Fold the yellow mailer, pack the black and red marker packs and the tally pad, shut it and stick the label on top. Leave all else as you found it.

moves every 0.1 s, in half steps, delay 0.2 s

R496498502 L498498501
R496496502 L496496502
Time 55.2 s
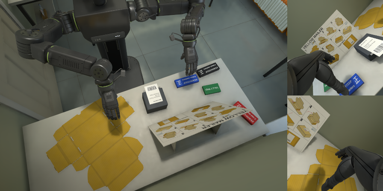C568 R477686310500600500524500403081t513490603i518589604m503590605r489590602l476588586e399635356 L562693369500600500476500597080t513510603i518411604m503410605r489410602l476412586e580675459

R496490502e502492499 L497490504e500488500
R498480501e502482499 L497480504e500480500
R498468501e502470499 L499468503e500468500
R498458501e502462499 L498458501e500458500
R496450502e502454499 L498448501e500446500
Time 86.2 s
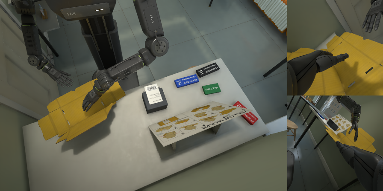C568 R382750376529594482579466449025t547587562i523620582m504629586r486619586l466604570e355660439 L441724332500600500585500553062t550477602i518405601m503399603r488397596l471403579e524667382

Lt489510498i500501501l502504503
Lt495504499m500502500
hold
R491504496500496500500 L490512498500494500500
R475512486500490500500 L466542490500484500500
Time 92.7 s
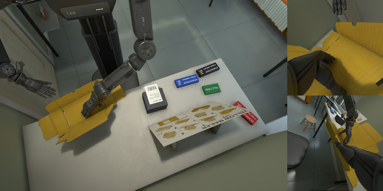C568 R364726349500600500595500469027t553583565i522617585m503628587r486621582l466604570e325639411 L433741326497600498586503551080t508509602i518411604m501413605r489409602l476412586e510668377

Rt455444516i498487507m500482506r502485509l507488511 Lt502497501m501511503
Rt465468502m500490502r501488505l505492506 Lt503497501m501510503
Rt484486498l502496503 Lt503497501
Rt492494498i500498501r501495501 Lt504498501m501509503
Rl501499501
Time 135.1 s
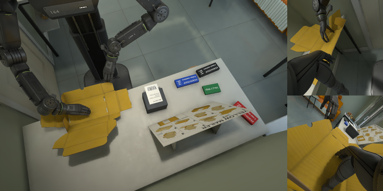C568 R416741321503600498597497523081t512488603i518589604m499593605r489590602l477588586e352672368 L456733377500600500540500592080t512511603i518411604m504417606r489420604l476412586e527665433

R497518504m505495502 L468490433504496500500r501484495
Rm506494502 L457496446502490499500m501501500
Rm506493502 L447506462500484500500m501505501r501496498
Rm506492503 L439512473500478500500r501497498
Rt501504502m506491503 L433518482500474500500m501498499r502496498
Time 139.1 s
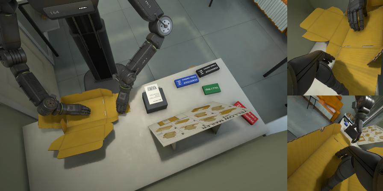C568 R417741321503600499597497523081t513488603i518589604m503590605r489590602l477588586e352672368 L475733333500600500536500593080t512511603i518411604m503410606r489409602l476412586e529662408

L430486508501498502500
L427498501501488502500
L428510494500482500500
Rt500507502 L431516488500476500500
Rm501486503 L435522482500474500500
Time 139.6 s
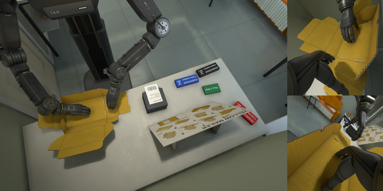C568 R417741321503600499597497523081t513489603i518589604m503590605r489590602l477588586e352672368 L461729336500600500536500593080t512511603i518411604m503410606r489409602l476412586e521668407

L439528473500470500500
Rt500507502 L443536466500468500500t511494504e414534481
Rt500507502 L460532469500472500500t506497502e431524483
Rt500507502 L478518482t501499501e461512489
Rm501486504 Le485504496
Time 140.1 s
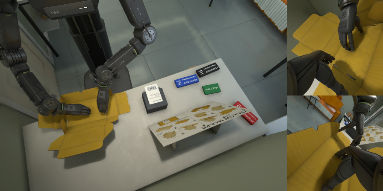C568 R417741321503600499597497523081t512489603i518589604m503590605r489590602l477588586e352672368 L448735331500600501515499599080t513511603i518411604m503410606r489409602l476412586e504676404

Rm501485504 L499502498497498499500
hold
L500500500
hold
Rm502485503 L514488511500510500500
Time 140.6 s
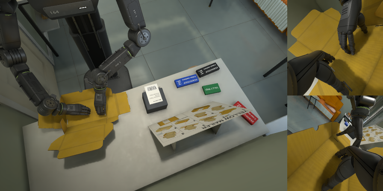C568 R416741321503600499597497523081t512490604i518589604m503590605r489590602l477588586e352672368 L446736329500600500510500599080t513510603i518411604m503410606r489409602l476412586e502676403

Rt500505502 L532472528500524500500
Rm502484502 L555450537500534500500
Rt500505501m501484502 L572430535501538502500
Rt500504501 L567412527503532501500
L548396516502522499500
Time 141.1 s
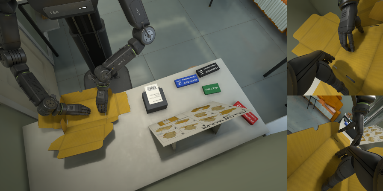C568 R416741321503600499597497523081t513490604i518589604m504590605r489590602l477588586e352672368 L451732333500600500521500598080t513510603i518411604m503410606r489409602l476412586e510673406

L522408529498506501500e555462510
L504438556494490501500e531486540
L493472589490478503500e514506576
L490494613487470502500e500516601
L489504624486466503500
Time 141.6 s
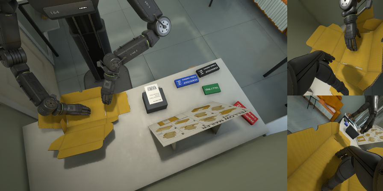C568 R417741321503600499597497523081t513490603i518589604m504590605r489590602l477588586e352672368 L460713341500600497532503595080t513510603i518411604m503410606r489409602l476412586e527664413

L486508628486466503500
L485526617486466503500
L483552603485464501500
Rt501505501 L481578590487464500500e445518591
L480592584486464498500e437520575
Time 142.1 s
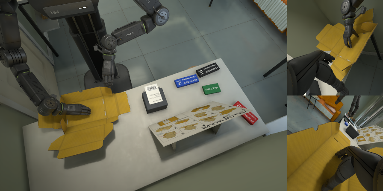C568 R417741321503600499597497523081t512490603i518589604m503590605r489590602l477588586e352672368 L458715367499599486507514599080t513510603i518411604m503410606r489409602l476412586e523667438

L478596581486466498500
L477598579486466498500
Rt501506502 L482576561490472498500
Rt502506502 L489544535
Rt502507502m502485503
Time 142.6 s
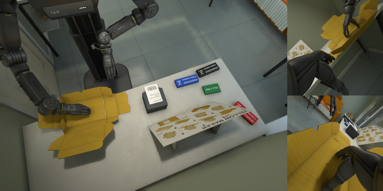C568 R417741321503600499597497523081t512490603i518589604m503590605r489590602l477588586e352672368 L454733383504597477483523596080t513510603i518411604m503410606r489409602l476412586e512671450

Rt502506501 L500502500500500500500
L502500499
Rt502505501
Rt501503500
L499500498
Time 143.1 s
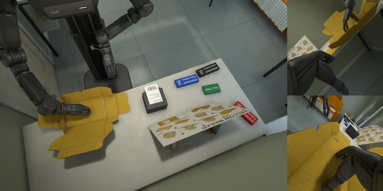C568 R417741321503600499597497523081t513491603i518589604m503590605r489590602l477588586e352672368 L453738388506597475477526594080t513510603i518411604m503410606r489409602l476412586e507672453

hold
Lt504498501i500498499
Rt501503501 Lt529480501i501489495m500494499r500498499
Lt548455491i503478487m501480494r499491496l498497498
Lt543433473i504472480m501469486r497478488l495493495
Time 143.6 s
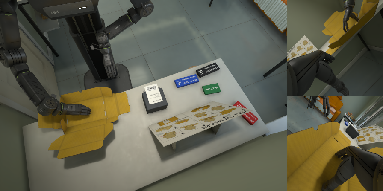C568 R417741321503600499597497523081t513491603i518589604m503590605r489590602l477588586e352672368 L453738388506597475477526594080t516508604i518411604m503410606r489409602l476412586e507672453

Lt511426461i503481485m501471483r497476485l492489490
Lt488446468i502490490m500485490l493489489
Lm500493493r498492493l495492492
Lt488490494i501497497m500497496r499494494l497496495
Lt495496498
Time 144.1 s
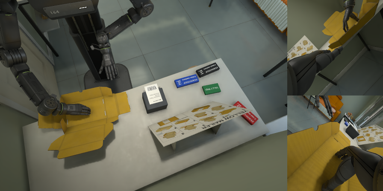C568 R417741321503600499597497523081t513491603i518589604m503590605r489590602l477588586e352672368 L453738388506597475477526594033t560424568i522383586m504374589r486384588l469401577e507672453

Lt499499501i500499499m500499499l500499498
Lt514515510i498507507m500505505r500501501l500499498
Lt516540525i497516513m500516513r501508508l501499500
Lt498563536i496523516m500526515r503515513l504505506
Lt462575532i497522513m500530513r504525516l508511510
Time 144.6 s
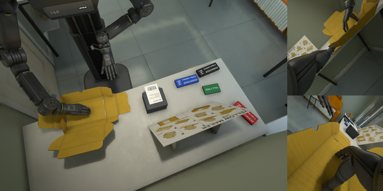C568 R417741321503600499597497523081t513491603i518589604m503590605r489590602l477588586e352672368 L453738388506597475477526594027t553417566i522383586m504373587r485379582l467398574e507672453

Lt451559516r503518510l508512510
Lm500512503r501514506
Lt483515497r500508503l502504503
Lt494506498
Lt497503499
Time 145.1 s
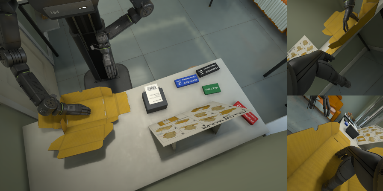C568 R417741321503600499597497523081t513491603i518589604m503590605r489590602l477588586e352672368 L453738388506597475477526594080t519504605i518410604m504408605r489405600l475410585e507672453

hold
hold
L499496494500502500500
L494470474504512500500
L486440451509526500500e532496470
L480418434512536501500e542496454
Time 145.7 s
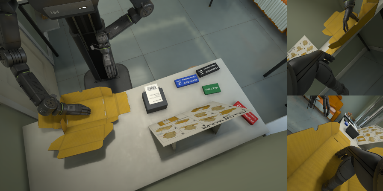C568 R417741321503600499597497523081t513491603i518589604m503590605r489590602l477588586e352672368 L453737387505597475479525594080t513511603i518411604m504410605r489410602l476412586e508672452

L476414427510538502500t500498501i500502501m500503500r500502500l500502501e538500443
L468428424507530501500e514512439
L458448421503518501500t500494501i500502501r500502500
L445474418498502501500i500505501m500505500r500504500l500502501
Rt501503500 L434494414492490502500t500493502i500506501r500508500l500505503
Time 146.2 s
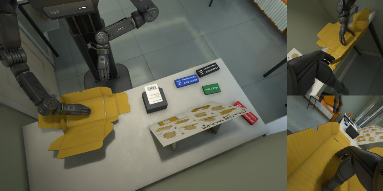C568 R417741321503600499597497523081t513491603i518589604m503590605r489590602l477588586e352672368 L448722373500598481500519598080t513509604i518413605m504413605r489412602l476414587e513672443

L430506414489484501500t500498500i500499500m499502500r500501500l500499500
L433514417488482499500t500496500i500501499m499505500r500504500l500502501
Rt500500501m501495501 L451528435493486499500t500498499i500503498m500505500r500504500l501503502
Rt500503501i500497501m500496500 L474546453496492500500t499497500i500505499m500505500r500504500l500504502
Rt500509502i500494502m500495501 L494562470t500498500i500498499m500501500r500503500l500503501
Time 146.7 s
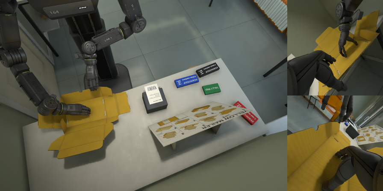C568 R417741321503600499597497523081t513491603i518589604m503590605r489590602l477588586e352672368 L433722354502597475492525597067t513501605i517421607m503420605r489420602l477418589e493681430

Rt500513502i500492502 L502564477t500485500i500499501m500505500r500504500l500504502
Rt500512503i500495501 L506544477t500496500i500502499l500502501
Rt500509503i500498501m501495502 L507516474t500498500i500501499m500505500r500504500l500506501
Rt500505502i500501500m501496502 L507500478t500498500m500505500r500504500l500508501
Rt500503501 Lt500498500i500503500m500505500r500505500l500505501
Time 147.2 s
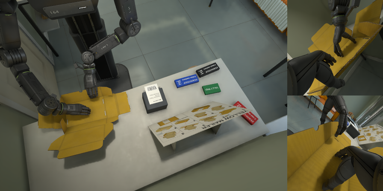C568 R416741322501600499597499523081t512493604i518585605m503591604r489590602l477588586e352672368 L433733348502597474491526596055t513493605i517424606m503426605r489425602l477424591e489682426

Rt500501500i500501499m501497501 Lm500505500r500505500l500505500
Rt501500500 Lt500498500m500505500r500505500l500505500
Rt500499500i500502500 Li500503500m500505500r500505500
Ri500503499m501498502 Lt500498500i500503500m500505500r500505500l500504500
Rt500499500 Lt500497500i500503500m500505500r500505500l500505500
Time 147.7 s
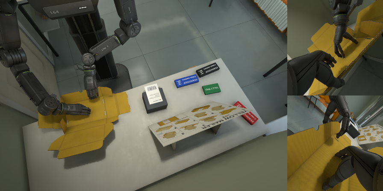C568 R416741322501600499597499523081t512492604i517585606m503591603r489590602l477588586e352672368 L433732346502597474491526596047t513490605i517427606m503434605r489433602l477434592e489682425

Lt500497500i500504500m500505500r500505500l500505500
Lt500496500m500505500r500506500l500505500
R497514504t501498500 Lt500495500i500504500m500505500r500506500l500505500
R497502504i500502500 Lt500495500i500505500m500505500r500506500l500505500
R497490504 Lt500495500i500505500m500505500r500506500l500505500
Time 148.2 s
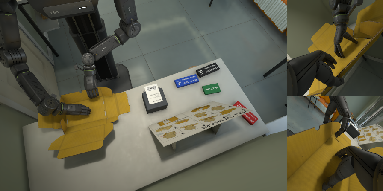C568 R416741321502600499597499523081t512492604i517587605m503591604r489590602l477588586e352672368 L433732346502597474491526596036t513486605i517432606m503442605r490441602l476441592e489682426

R497480504 Lt500494500i500506500m500505500r500506500l500505500
R504474503500502504500 L499500507500496500500t500494500i500506500m500505500r500506500l501506500
R518480500497506508500t500498500i500502499 L496500522500490500500t500493500i500506500m500505500r500506500l501506500
R527496500496506511500 L491500536500484500500t500494500i500507500m500505500r500506500l500506500
R522514500 L489502544500480500500t500493500i500507500m500505500r500506500l500505500
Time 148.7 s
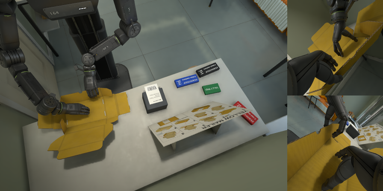C568 R417738322498600499597502522081t513490603i517586605m503589605r489590602l477588586e350671368 L433733347503597475489525596019t513477605i517442606m503450605r489451603l477450592e489682427

R511528504500502504500 L490502539500480500500t500493500i500507500m500505500r500505499l500505500
R504534503 L495502525t500493499i500507499m500500499
R501532502 L497502513t500493499i500507499m500499499
Rm499502501 Lt500498499i500506499r500501500
R497528504i500505499 L502502499500500500500t500496499i500502500m500501500
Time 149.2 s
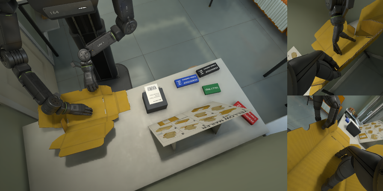C568 R420740321497600499598503520081t513489603i517585605m504588604r489590602l477588586e354672367 L431733354506597475478526594003t513468605i517452605m503452605r489455603l477456592e484682432

L502500499t502482493i500508497m500506498r501504498
Ri501505498m498503503 Lt504469484i499515493m501509496r501506497
R499524503 Lt505465479i499519490m501510495r501507497
Rm498503504 Lt505467480m501511494
Ri500499500 Lm500512494r502508496
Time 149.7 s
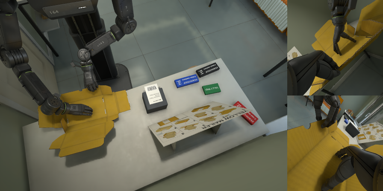C568 R420741321500600499598500520081t513489603i518591603m504588603r489590602l477588586e354673368 L431733354506597475478526594000t513465604i516454605m504453605r489455603l477457592e484683432

Ri499498501m497504504
L500502504t502482492i500510496m500506497r501504498
Rm497505503 L498500510501502502500t499500500i499500500m501500500r499500500
L494476519t500501500i499500500m501499500r499499500l500499500
Rm496506502 L488436529t500501500i499500500m501499500r500499500l500498500e496496536
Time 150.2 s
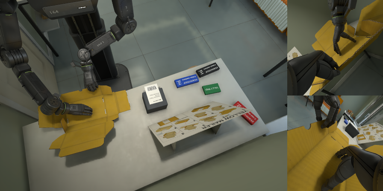C568 R420740321500600499598500520081t513490603i517590604m504588605r489590602l477588586e354672367 L431733354506596474478527594000t513465604i518453605m503452605r489455603l477457592e484683432

L497420542505508502500t500499499i500502499m501501499r500501500l500499500e504492556
Rm496506501 L517438556509520500500t500502500i500499500m500499500r500498500l500497500e526484574
Rm496506501 L539470568513532500500t500507500i501495500m500495500r500493499l500492500e558476576
Rm496506501 L551490575516538501500t500513501i501489500m500489500r501488500l500487500
L557498577516540501500t500506500i501495500m500496500r501494500l500494500
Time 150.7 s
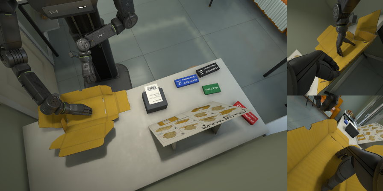C568 R419740321501600498598500520081t513489603i517589604m503589606r489590602l477588586e354673368 L432721365503597478488522597006t513469604i517451605m504450605r489451603l477452592e488680444

Rm496507501 L557500577516542501500t500508500i500493500m499494500r500493500l500492500
L556504566518542500500t500504500m499497500r500497499
L558512549519542497500t500509500i500491500m500492500r500492499l500490500
Rm497508500 L563520527521542496500t500512500i500488500m500488500r500489500l500487500
L565526514520542495500t500516500i500485500m500484500r500484500l501487500
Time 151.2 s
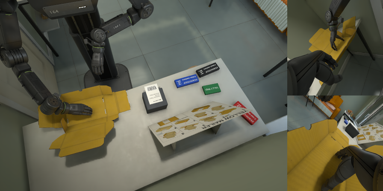C568 R419740322500600498598500520081t513489603i517589604m503588606r489590602l477588586e353673368 L443721381499599490519510598028t513481604i518439605m503440605r489440602l477439592e511671450

Rm497509500 L556524505516534496500t500517500i500483500m500483500r500485500l501488498
Lt500518500i500483500m500483500r500485500l501489496
R501528502 L514506497504508500500t500515498m500486499r500488500l500491496
Lt500509498i500493498
Rm496510500 Li500497499m500496500r500494500l499494497
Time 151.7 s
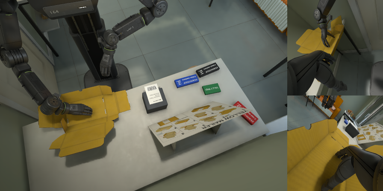C568 R419740321500600498598500521081t513489603i517589604m504588605r489590602l477588586e353673368 L453725384500600500540500592080t513507604i518414605m503414606r489416602l478421590e525664444

Lr500496500l499494497
Lt500501500
Ll499495498
L504502496
Rm496510500 L506502495
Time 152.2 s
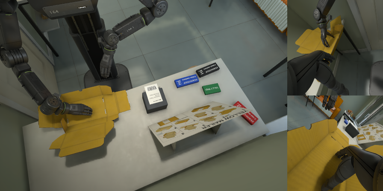C568 R419740321500600498598500520081t513489603i517589604m504589605r489590602l477588586e353673368 L453725384500600500540500592080t513511603i518411604m503410605r489410602l477414587e525664443

hold
hold
hold
R501528502502502504500m495511499 L509538487500504500500e503504483
R500530500504502498500 L517574476500510500500e501508470
R500530500504500498500 L523602466501514502500e496514462
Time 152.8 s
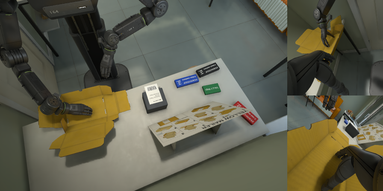C568 R419740321501600498598500520081t513489603i517589604m504589605r489590602l477588586e353673368 L453725384500600500540500592080t513511603i518411604m503410605r489410602l477414587e525664443

Rm498503500 L525598465501516502500
Rt499504501m499499501 L524554459500514500500
Rt499505502m500496502 L524504454500510500500
Rt498506502m501494502 L526468449502508499500
Rt498506502m501491502 L526458449502506499500
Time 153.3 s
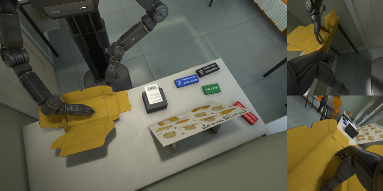C568 R420741321503600499598498520081t514486602i517589604m499600604r489590602l477588586e354673368 L457742378500600500548500587080t513511603i518411604m503410605r489410602l477414587e525666436

Rt498507502i501500500m502489503 L516456447500506500500
R494522501502500499500m502488503 L503458445500504500500
Rt498509502m503486503 L487460444
Rt498510503m503484503 L476466443
Rt497511503m503482503 L461476446500496500500m500500499
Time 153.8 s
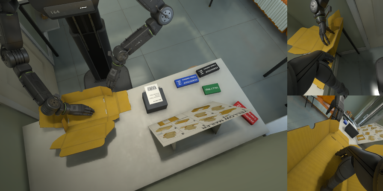C568 R420741321503600500598498520081t514485602i518589604m500600603r489590602l477588586e354673368 L462733366500600500553500585080t513511603i518411604m503411606r489410602l477414587e531663425

Rt497512504i499501500m504481504 L449490452500490500500m500499499
Rt497513504m504481504 L439502464500482500500
Rm503480504 L434514475500478500500
Rt496514504m503480503 L431520488500472500500i501497499e425548502
Rm502479503 L433528500500470500500i501497499
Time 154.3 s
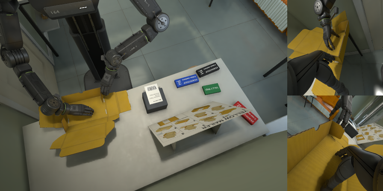C568 R420741321503600500598497519081t514486602i518589604m502596604r489590602l477588586e354673368 L454730356500600500549500587080t513511603i517413605m503410605r489410602l477414587e524668419

Rt496514503 L436532510500470500500i501497499
Rt496514503m502480502 L441534516500470500500
Rt496515503m502481502 L460526514i502499500
hold
Rt496516504m502483503 Li502502500
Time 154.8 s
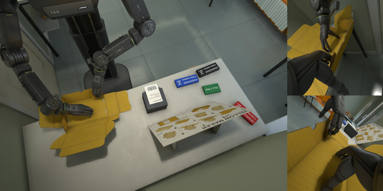C568 R420741321504600499598496519081t513487602i517589604m503589604r489590602l477588586e354673368 L439736357499600500527500596080t513511603i517409603m503410605r489410602l476413586e504679423

Rt496516503 L499502498500500500500i502503501
Rt496517503m502487503 Li502504501
Rt496517503m501488503 Li501504501
Rm501488503 L504498496502502499500i501505502
Rm501489503 L529484487502516499500i501507502
